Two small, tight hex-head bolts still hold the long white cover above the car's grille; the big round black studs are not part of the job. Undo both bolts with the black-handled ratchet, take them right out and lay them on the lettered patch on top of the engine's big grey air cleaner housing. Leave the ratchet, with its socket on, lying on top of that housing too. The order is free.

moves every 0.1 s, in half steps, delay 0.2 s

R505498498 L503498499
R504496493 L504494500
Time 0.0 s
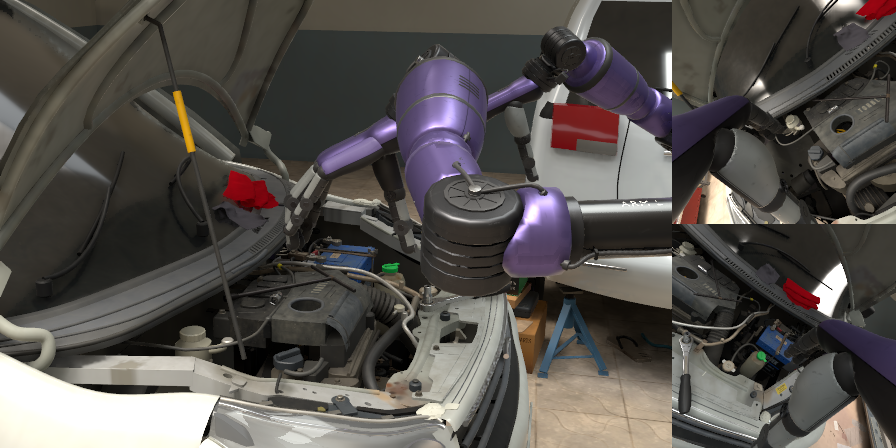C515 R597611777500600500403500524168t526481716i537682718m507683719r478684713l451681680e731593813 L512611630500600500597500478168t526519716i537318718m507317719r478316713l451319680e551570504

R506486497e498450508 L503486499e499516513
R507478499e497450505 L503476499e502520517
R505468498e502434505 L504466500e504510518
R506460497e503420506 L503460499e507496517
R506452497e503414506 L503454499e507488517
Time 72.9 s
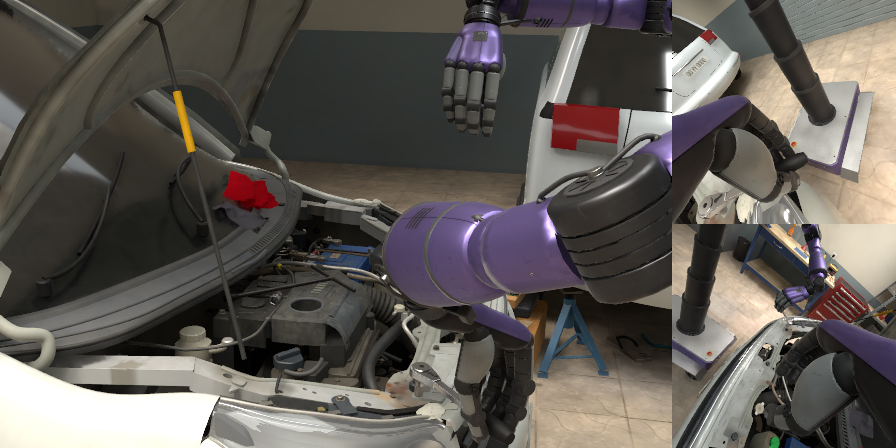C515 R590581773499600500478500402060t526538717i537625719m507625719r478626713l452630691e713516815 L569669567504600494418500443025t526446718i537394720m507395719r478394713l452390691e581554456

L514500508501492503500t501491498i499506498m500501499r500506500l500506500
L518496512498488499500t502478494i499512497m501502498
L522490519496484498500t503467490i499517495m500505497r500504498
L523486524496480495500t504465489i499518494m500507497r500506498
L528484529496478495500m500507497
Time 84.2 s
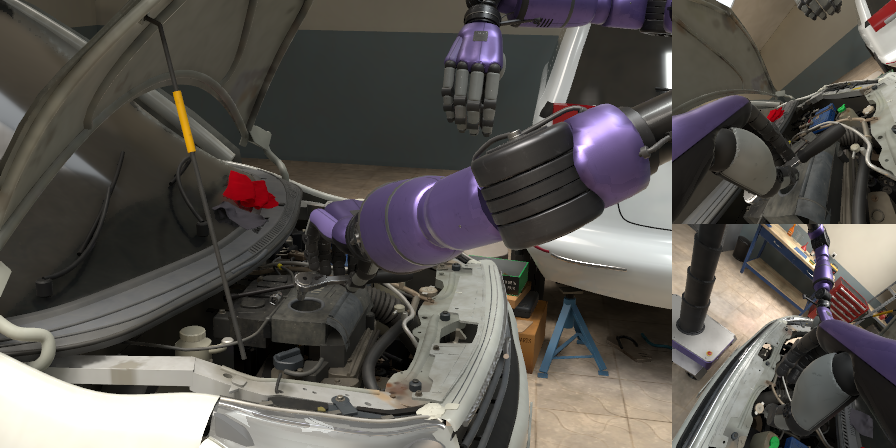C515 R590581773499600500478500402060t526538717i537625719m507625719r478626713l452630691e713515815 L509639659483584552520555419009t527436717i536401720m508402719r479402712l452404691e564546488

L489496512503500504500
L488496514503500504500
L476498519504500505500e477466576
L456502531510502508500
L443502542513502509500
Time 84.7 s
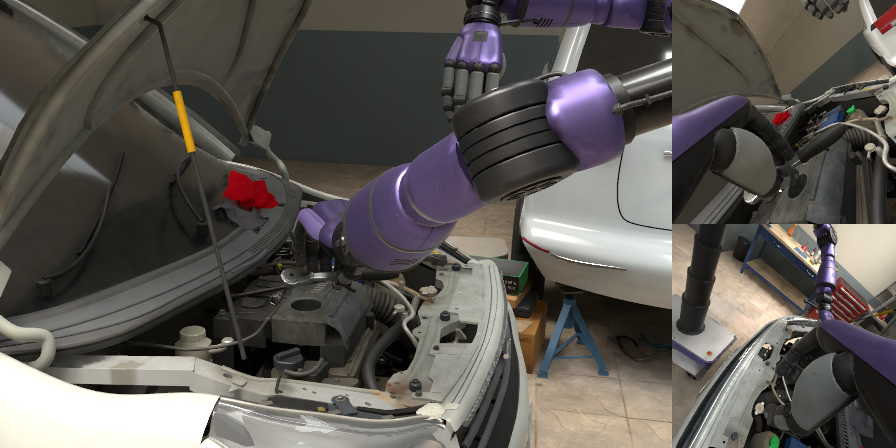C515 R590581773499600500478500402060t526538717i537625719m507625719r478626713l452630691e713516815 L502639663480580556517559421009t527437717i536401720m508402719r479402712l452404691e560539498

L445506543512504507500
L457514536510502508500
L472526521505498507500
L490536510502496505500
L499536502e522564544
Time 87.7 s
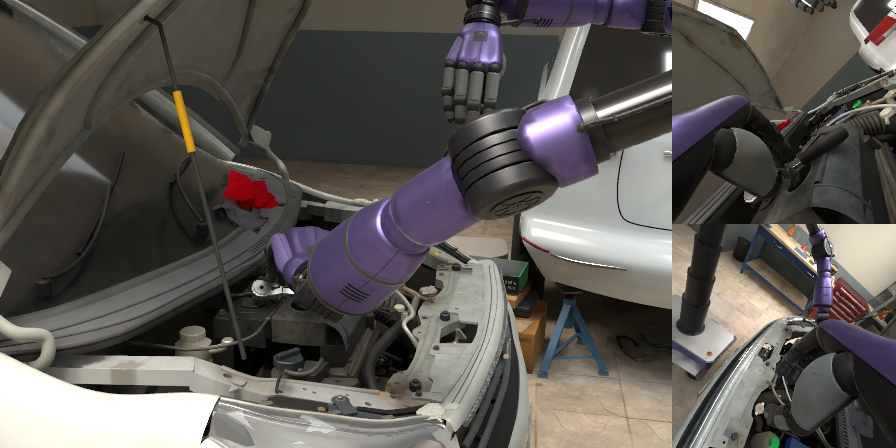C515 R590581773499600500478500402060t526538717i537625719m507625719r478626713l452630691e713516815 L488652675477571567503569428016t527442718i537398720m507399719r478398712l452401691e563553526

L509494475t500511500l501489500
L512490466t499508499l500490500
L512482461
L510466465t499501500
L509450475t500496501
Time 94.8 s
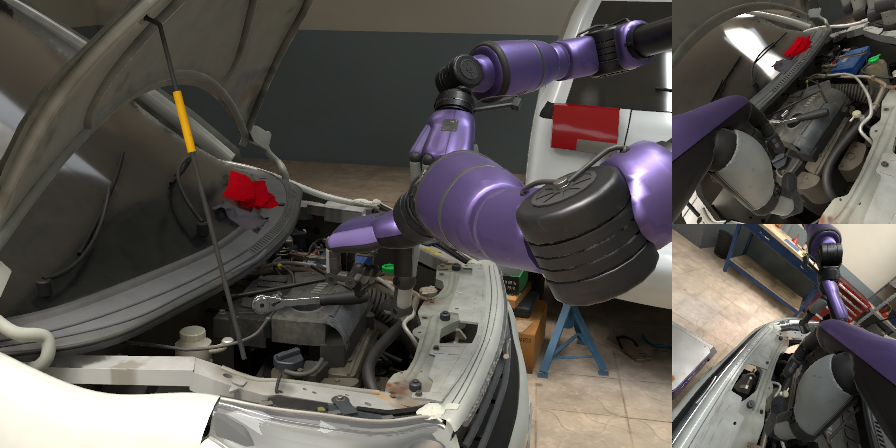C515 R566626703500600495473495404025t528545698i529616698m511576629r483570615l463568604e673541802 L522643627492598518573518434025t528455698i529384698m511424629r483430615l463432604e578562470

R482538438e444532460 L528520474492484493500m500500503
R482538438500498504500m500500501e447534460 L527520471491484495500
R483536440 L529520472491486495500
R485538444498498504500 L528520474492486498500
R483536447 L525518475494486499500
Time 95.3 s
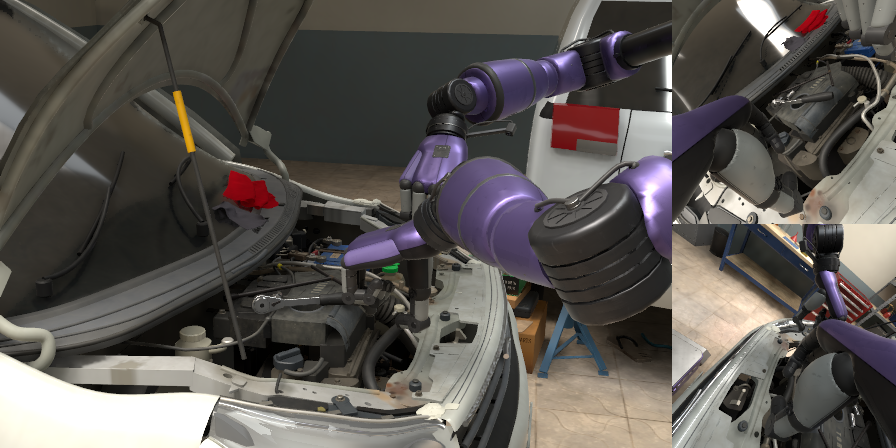C515 R560637687499600494474494404024t529547696i529618698m511576629r483570615l463568604e661548793 L528648618494599512583512446024t529453696i529382698m511424630r483430615l463431604e581566468

R485534448499498506500 L525518475494486499500
R487534449 L525518475492486498500
R488532448e457528454 L525518475492488498500
R485534448498498504500e456528451 L524518477494488499500
R485534448 L524518477494486499500
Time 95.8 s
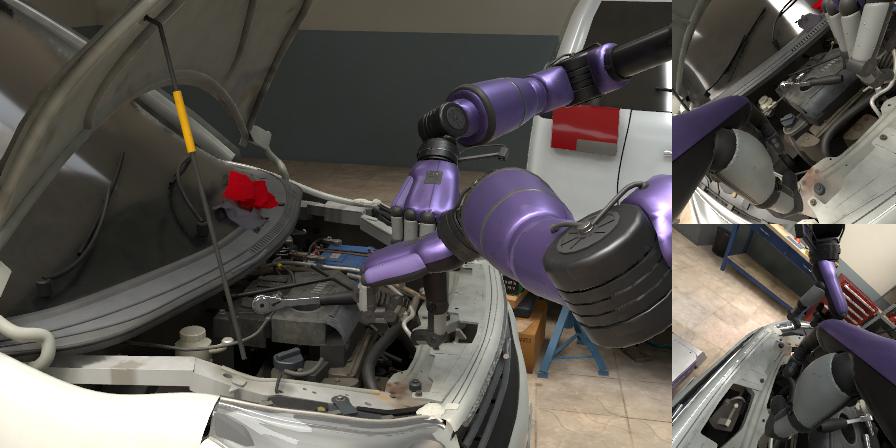C515 R555647672499600494476494403024t529546696i529618698m511576630r483570615l463568604e651555784 L533653610493599508591509459024t529453696i529382698m511424630r483430615l463431604e585572467

R485534448 L525520475494486499500
R487534454500498504500 L523522478494488499500
R491536463 L520526484495490497500e496510520
R496536475 L515530490495494497500
R498534487 L511532497
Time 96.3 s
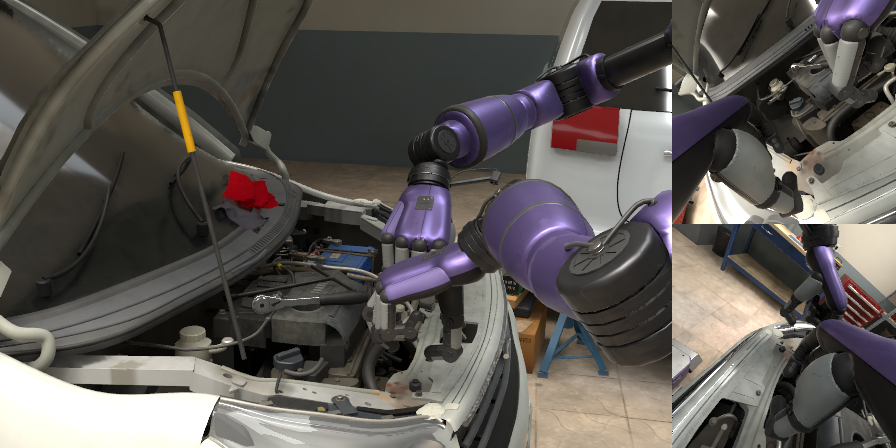C515 R550657659499600493478493403024t529546696i529618698m511576630r483570615l463568604e643562773 L538658603492600504596508472024t529453696i529382698m511424630r483430615l463431604e588576467

R500530496 L508532502
R503528499 L504530500498500499500
R502526501 L503526499
R502522501e488512480 L503522499
R504516500e488510480 L503518499
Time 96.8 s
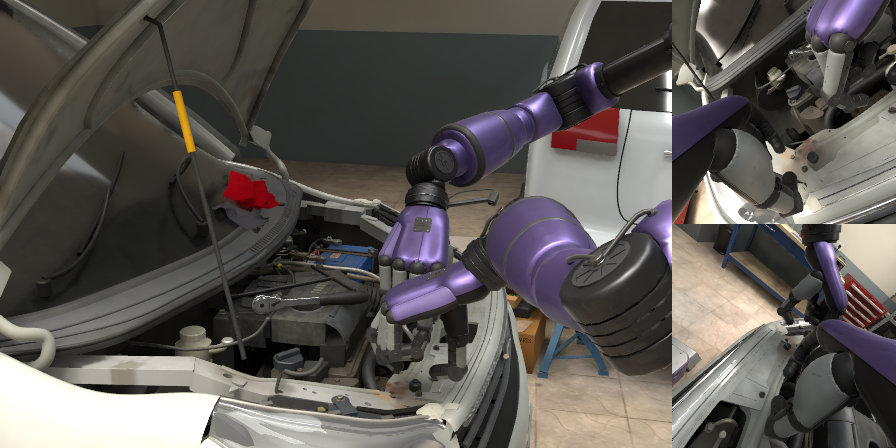C515 R549667656498600493478493403024t529546696i529618698m511576630r483570615l463568604e643567770 L540667602494600502596506474024t529453696i529382698m511424630r483430615l463431604e590580469

R503512499 L503514499
R503508499 L504508500
L504502500
hold
hold
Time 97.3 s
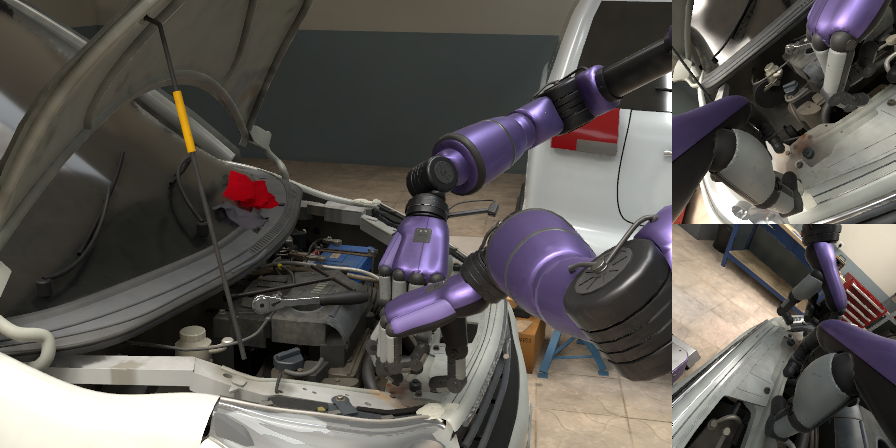C515 R549671656498600493478493403024t529546696i529618698m511576630r483570615l463568604e644568769 L540671602494600502596506474024t529453696i529382698m511424630r483430615l463431604e591581469

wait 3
L500498500
hold
L500498500
hold
hold
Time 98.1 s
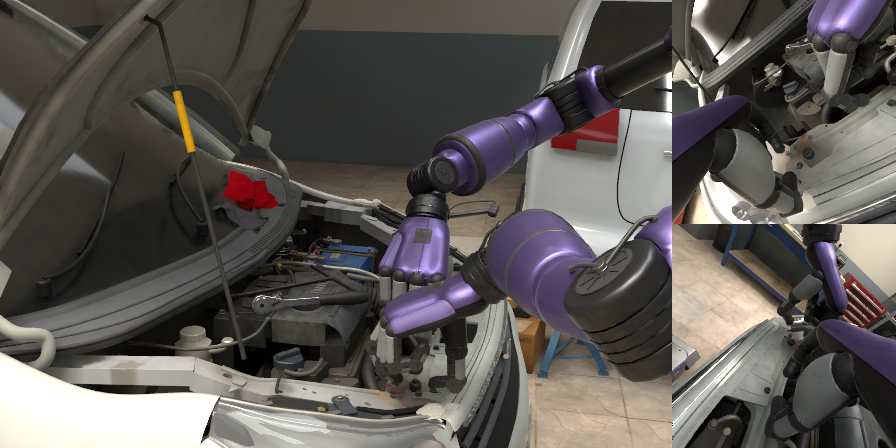C515 R549671656497600493478493403024t529546696i529618698m511576630r483570615l463568604e644568769 L540671602494600502596506474024t529453696i529382698m511424630r483430615l463431604e591581469

R512500495 L497504501e489496512
R522502489 L493510501
R528506486 L493512501
R531506485 L497512501
R530508487 L500512500
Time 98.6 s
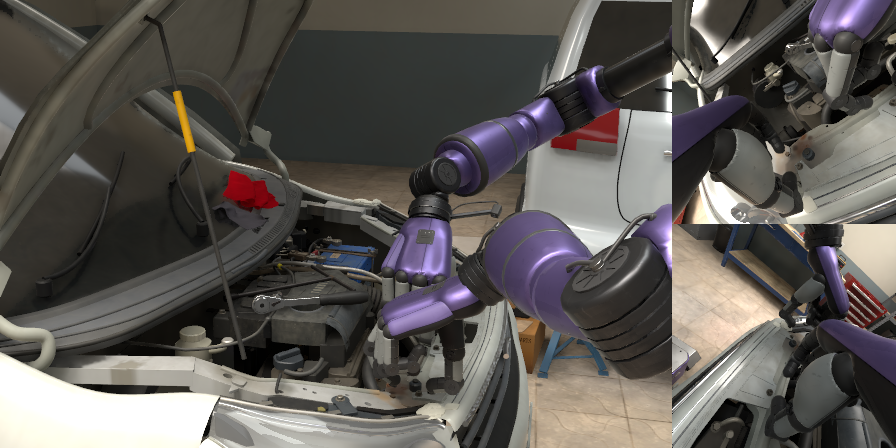C515 R552672654497600493478493403024t529546696i529618698m511576630r483570615l463568604e645569770 L538673602494600502596506474024t529453696i529382698m511424630r483430615l463431604e590581470

R523510487 L500512500
R513514493 L489506503
R506514494 L481500510
R498510487 L488496521
R490502481 L503498529i500499500e486504538
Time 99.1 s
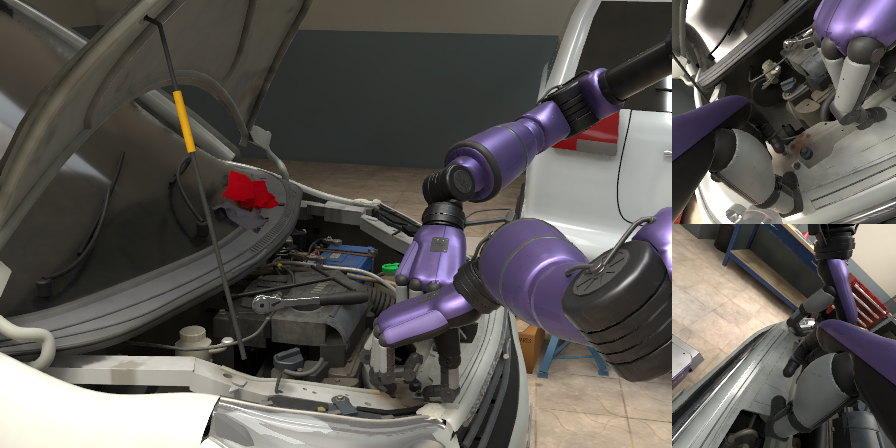C515 R557675652497600493478493403024t529546696i529618698m511576630r483570615l463568604e647571770 L536676603494600502596506474024t529453696i529382698m511424630r483430615l463431604e590582472

R482496490 L510498533e487508541
R476496503 L513498535t505497500e491512541
R470500513 L520500518t504495499e497512526
R467498518t495500500 L523498496t503495499e503506504
R478498524t489499500 L512500466t500499500e505494478
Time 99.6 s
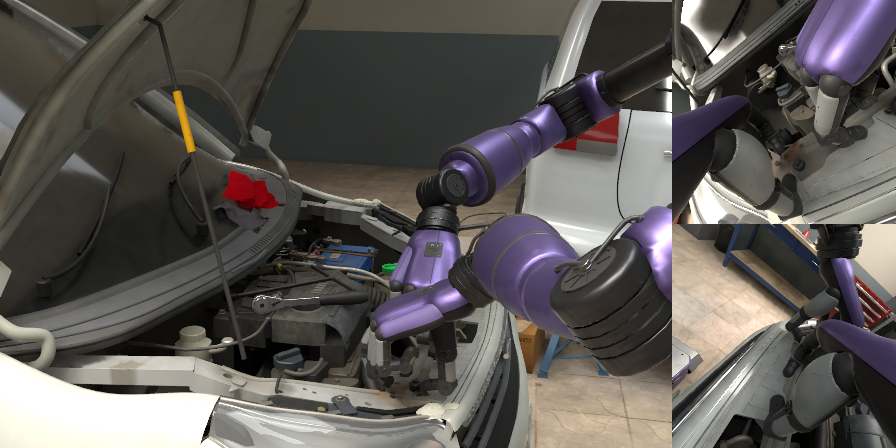C515 R554676649498600493478493403023t535547695i529618698m511576630r483570615l463568604e643571766 L537676610494600502596506474025t528455696i529383698m511424630r483430615l463431604e589584478

R494498528t488497501 L494502449t499501500e504484463
R518498517t486495501 L478502465e497484480
R537498495t485497500 L477500496e488492509
R533502473t498500500 L488496518e484500533
R505500473t502501500 L504496530e486508542
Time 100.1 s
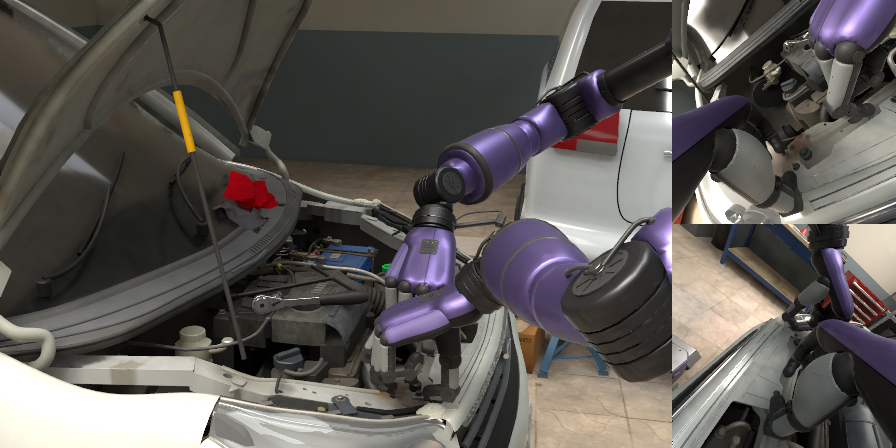C515 R554676653497600493477492403025t528546696i529617698m511576630r483570615l463568604e646571769 L535676603493600502596507474023t529453696i529383698m511424630r483430615l463431604e590581471

R481496489 L510498535e489512544
R472498505 L514498537t506499500e490514543
R469498515 L522498526t509496500e497514530
R467500518 L523500496t505495499e502508508
R479500522t490500501 L510500465t501499500e504494480
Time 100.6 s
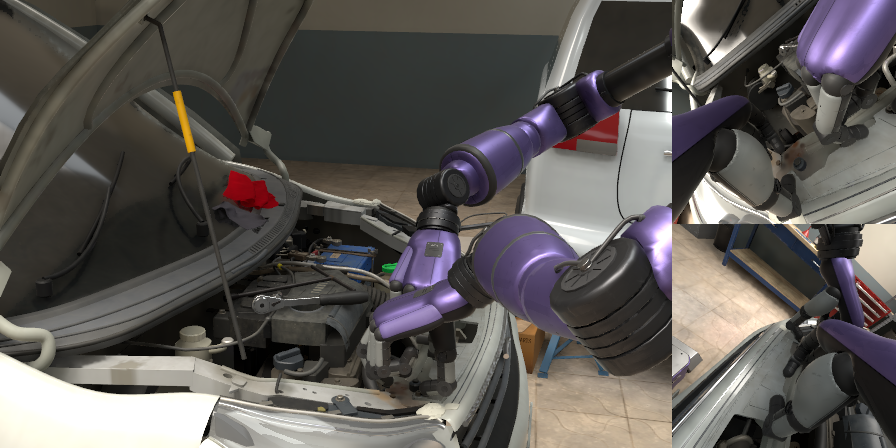C515 R553676649498600493478493403024t535546695i529617698m511576630r483570615l463568604e643571766 L537676610494600502596506474026t528456696i529383698m511424630r483430615l463431604e589584478

R495500527t488498501 L494502449t499500500e504484463
R518500517t486496502 L479502468t498501500
R536498497t484496501e503502499 L477500496
R533500473t497499500 L488496518
R505500473t502501499 L503496527
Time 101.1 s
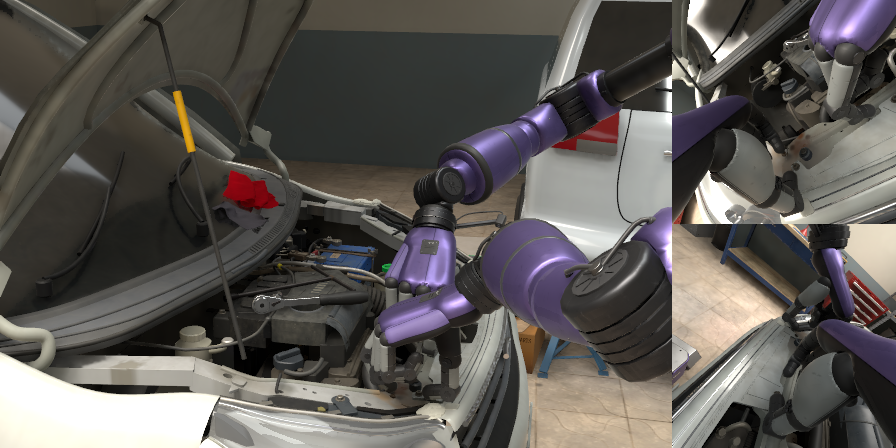C515 R554676653497600493477492403024t528546696i529617698m511576630r483570615l463568604e646571769 L535676603494600502596507474023t530453695i529383698m511424630r483430615l463431604e590581471

R483498489 L510498533
R474498506 L514498537t505497500
R469498515 L520498522
R467498518 L523498496t503495499e499504506
R479496522t489499501 L512500466t500499500e502492480
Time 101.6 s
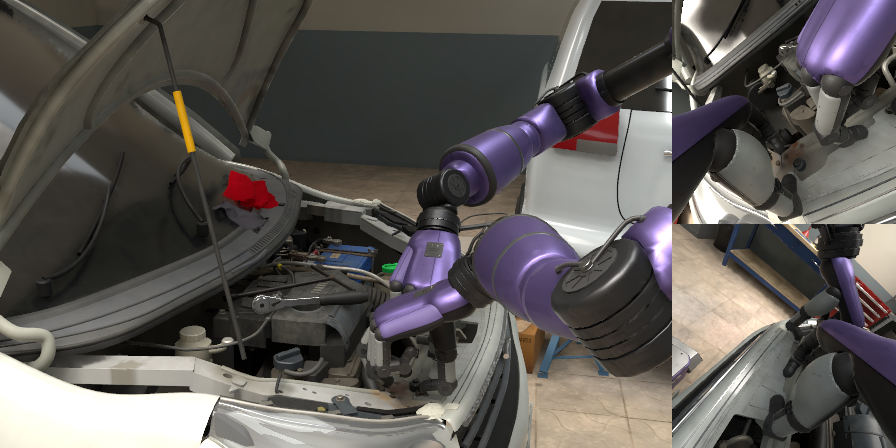C515 R553676649498600493478493403023t536547695i529617698m511576630r483570615l463568604e643571766 L537676610494600502596506474025t529455696i529383698m511424630r483430615l463431604e589584478

R495496527t488498502 L493502451e503484465
R517498514t486498501 L477502467t499501500e497484480
R545500488t495499500 L477500496e488492509
R536502472t500500499 L490496518e484500530
R505498473t502501500 L505496528e487508541
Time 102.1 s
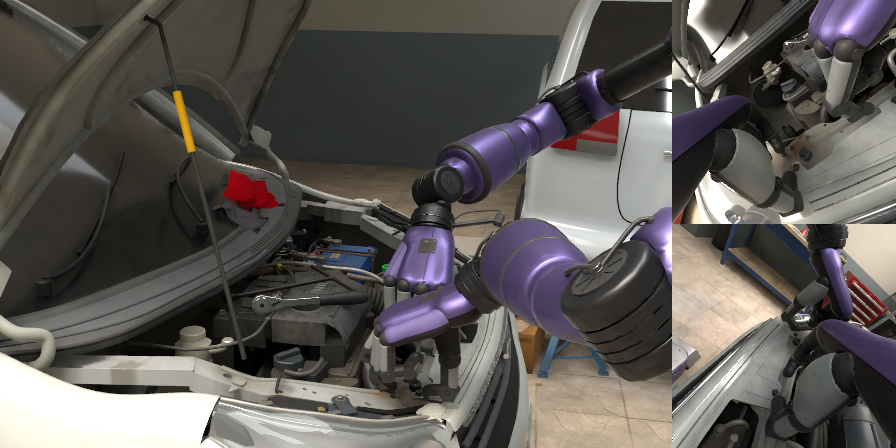C515 R554676653497600493477492403024t527546696i529617698m511576630r483570615l463568604e646571769 L535676603494600502596507474023t529453696i529383697m511424630r483430615l463431604e590581471

R481496489 L509498534e489512544
R472498505t501500500 L512498536e490514543
R469500515 L519498520t505496500e496512528
R467500518t494500500 L523498496t504495499e502506505
R478498524t490499501 L511500467t501498500e504494480
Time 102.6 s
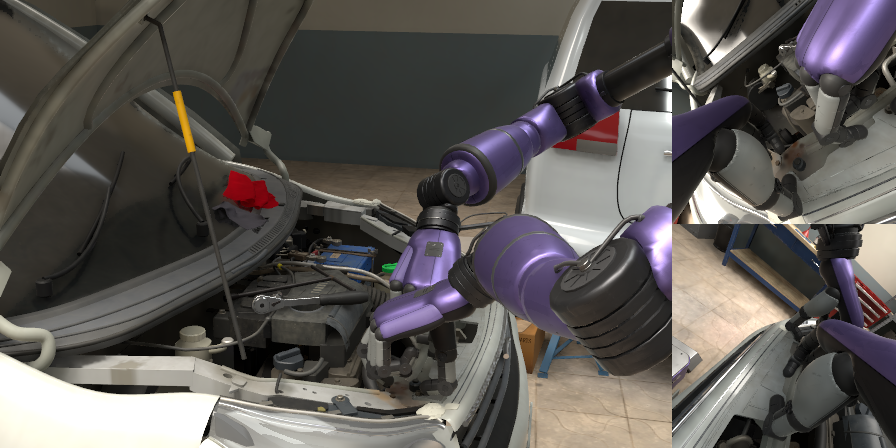C515 R553676649498600493478493403024t535547695i529617698m511576630r483570615l463568604e643571766 L537676610494600502596506474026t528456696i529383698m511424630r483430615l463431604e589584478

R495500527 L494502449t499500500e506484464
R518498517t486497501 L478502465t498501500e497484480
R538498493t488498500 L477500496e488492509
R536502472t499499500 L489498519e484502533
R505500473t502500500 L504496530e487508541
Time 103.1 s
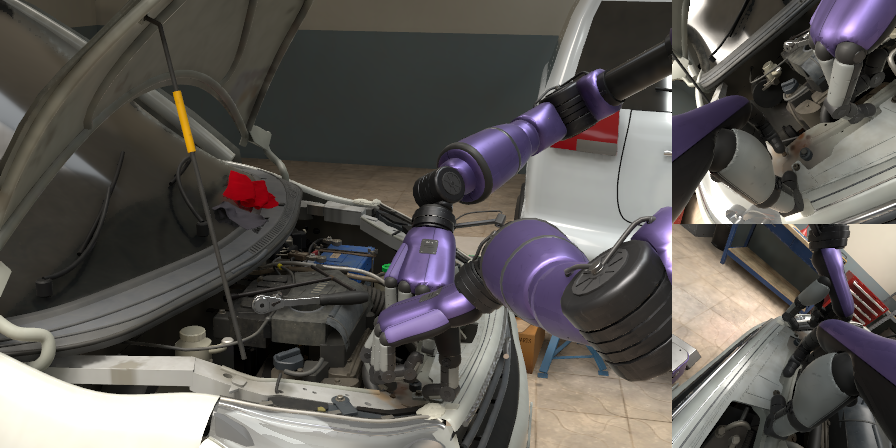C515 R554675653497600493477492403024t527547696i529617698m511576630r483570615l463568604e646571769 L535676603494600502596507474023t529453695i529383698m511424630r483430615l463431604e590581471

R481496489 L511498534e489512544
R472498505 L514498537t506498500e490514543
R469498515t499501500 L520498522t507496500e495512529
R467498518t495501500 L523498496e502506508
R478498524t490499501 L511500467t500499500e506494481
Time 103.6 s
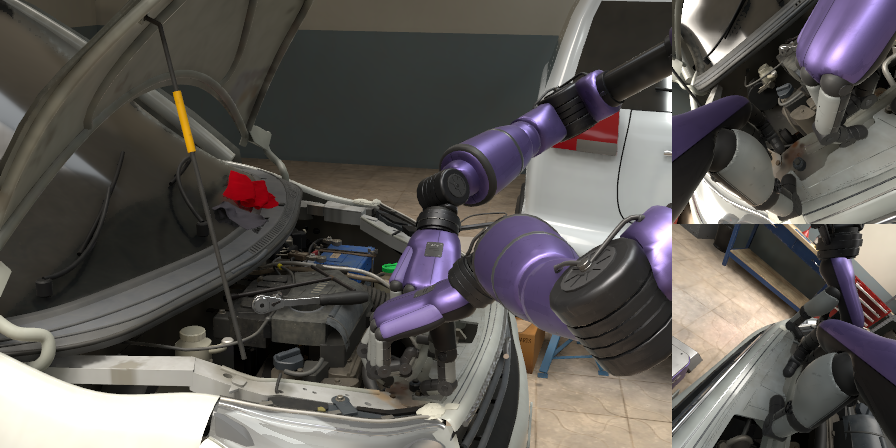C515 R553676649498600493478493403024t535547695i529617698m511576630r483570615l463568604e643571766 L537676610494600502596506474025t529455696i529383698m511424630r483430615l463431604e589583478

R495498527 L493502451e506486464
R519498515t486497501 L478502465e497486480
R542498491t491499500 L477500496t499500500e488492509
R536502472t499500500 L489496519e484500533
R505500473t502500500 L504496530e487508541
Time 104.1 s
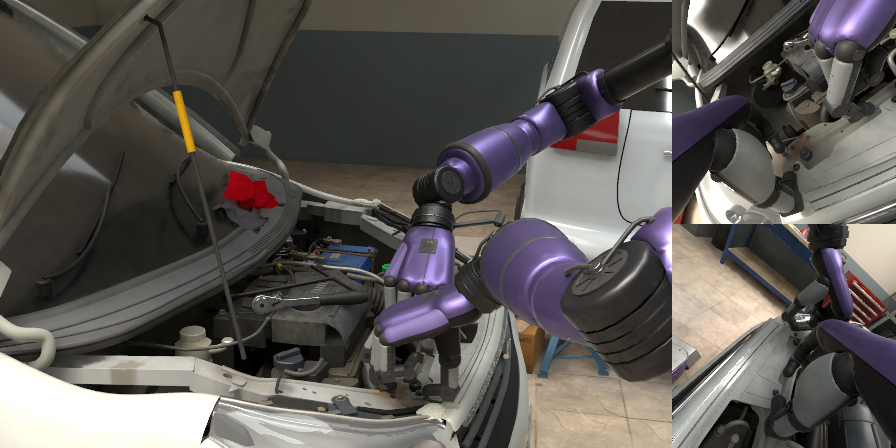C515 R554675653497600493477492403024t527546696i529617698m511576630r483570615l463568604e646571769 L535676603494600502596507474023t530453696i529383698m511424630r483430615l463431604e590581471

R481498489 L509498534e489512544
R472498505 L512498536t507497499e489514544
R469498515 L518496521t505495499e495510529
R467500518t494501500 L522496498t504493498e501506507
R478498524t489499501 L511500467t501498500e504494480
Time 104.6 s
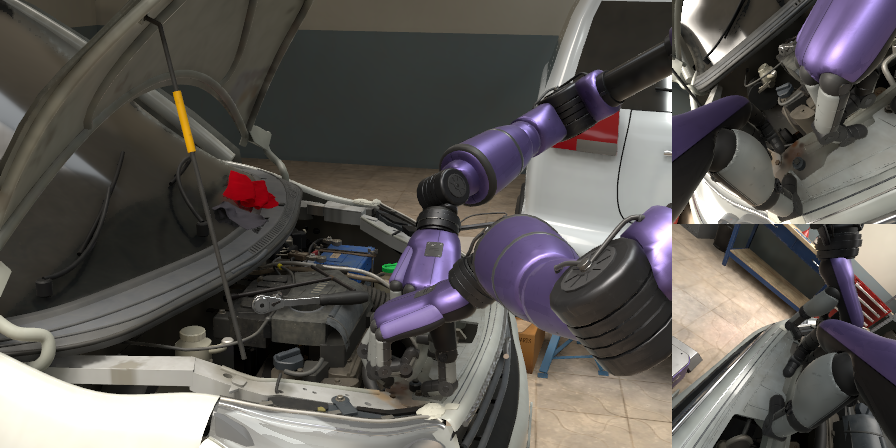C515 R553676649498600493478493403024t536547695i529617698m511576630r483570615l463568604e643571766 L537676610494600502596506474026t529456696i529383698m511424630r483430615l463431604e589583478

R491498529t488499501 L497504448t499500500e506486464
R491498525t486497501 L491502463
R496498511t491499500 L498500487t499501500
Rt499500500 Lt499501500
Rt502500500
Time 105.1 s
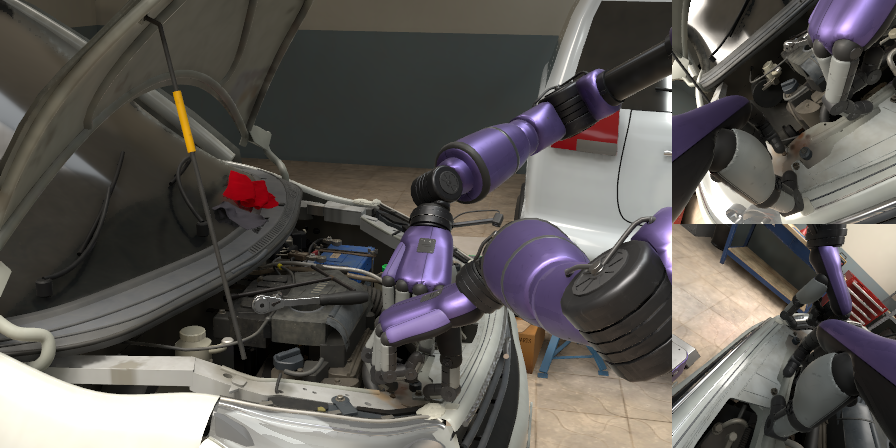C515 R550676655497600493477492403024t528546696i529617698m511576630r483570615l463568604e644571768 L537676602494600502596507474023t530452695i529383698m511424630r483430615l463431604e591581470

hold
hold
R529500489 L489500503
R551498478 L479498509
R536500472e492506486 L489496519
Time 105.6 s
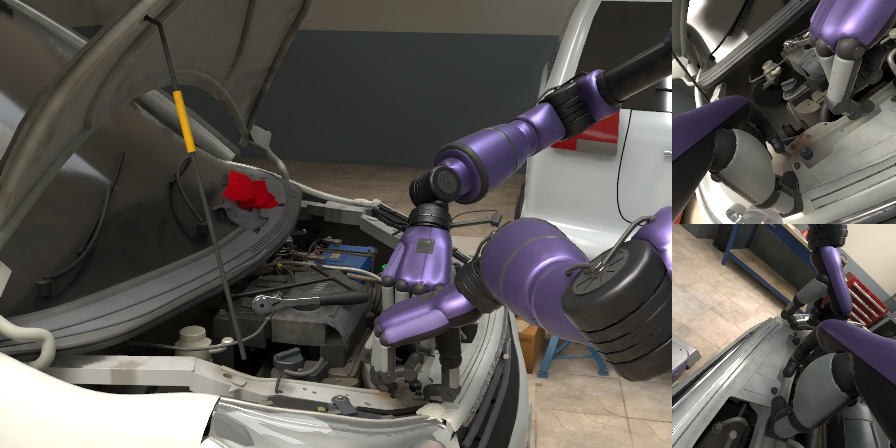C515 R551676654497600493478493403024t528546696i529617698m511576630r483570615l463568604e645571768 L537676602494600502596506474023t529453695i529383698m511424630r483430615l463431604e590581471

R503498474 L503496527
R478498490 L509498534501500503500
R472498505 L514498537t507499500e489512542
R469498515t498501500 L526498528t511498501e493510530
R467500518t495501500 L529500509t514495500
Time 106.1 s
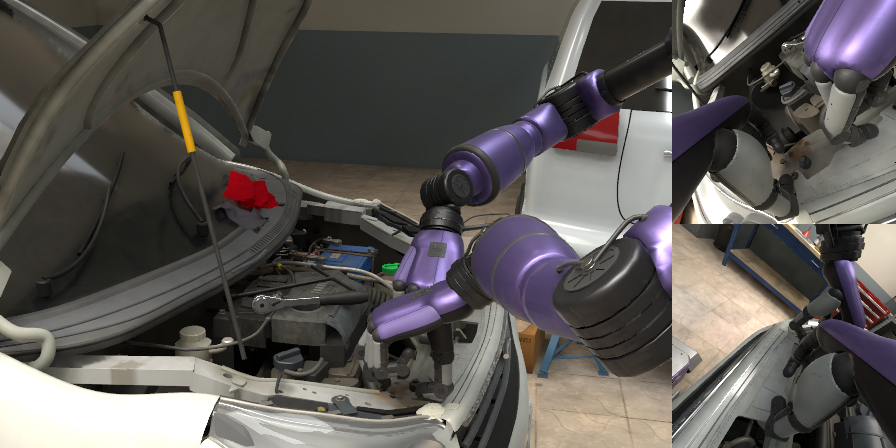C515 R554676649498600494478493403025t533546696i529617698m511576630r483570615l463568604e643571767 L535676607494600501596506474026t518456695i529383698m511424630r483430615l463431604e589582476

R478498524t490500501 L511502467t503498500
R493498526 L492502448t499500500
R517498514t486497501 L478500465t497500500
R537498495t488498500 L477500496e485488510
R533502473t500499500 L489498519e480496532
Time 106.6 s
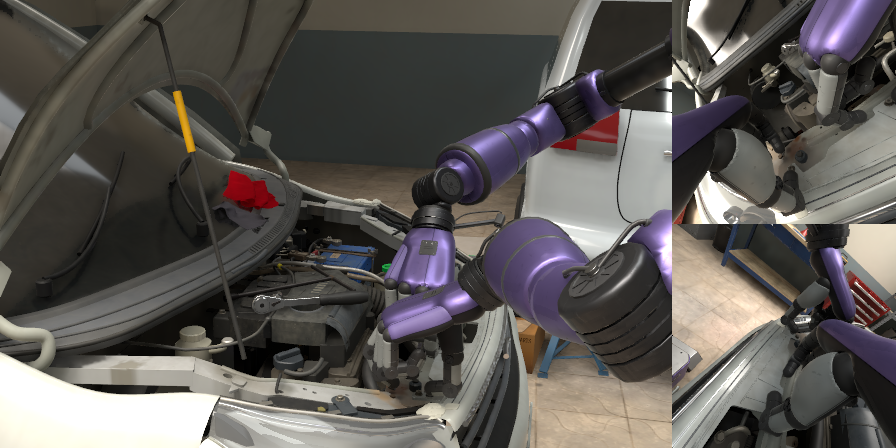C515 R552676653497600493477493403023t530548696i529617698m511576630r483570615l463568604e645570769 L537676603493600502596508474023t531453696i529383698m511424630r483430615l463431604e591582471

R504500472t503500500 L505496528
R482496488 L510498535
R473498508 L511496538
R469498515e474502472 L518496521t505495499
R468498517t494501500 L523496496t504494498
